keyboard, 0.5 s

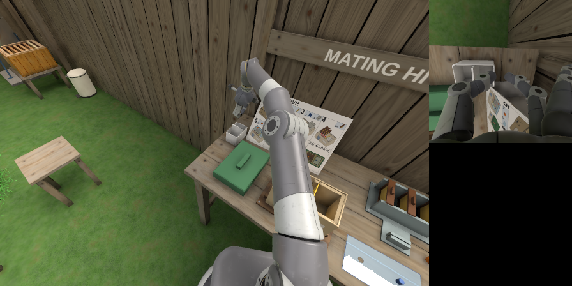R 151 626 824, -4 98 18, 62 -12 77, 17, tips 0 -21 176, 30 122 159, 0 19 178, -30 125 157. Base. Head 9 47. Camera 1565, 0 73 68, 100 0 0

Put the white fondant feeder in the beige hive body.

> a12 r18 s34 k5 l7 x1
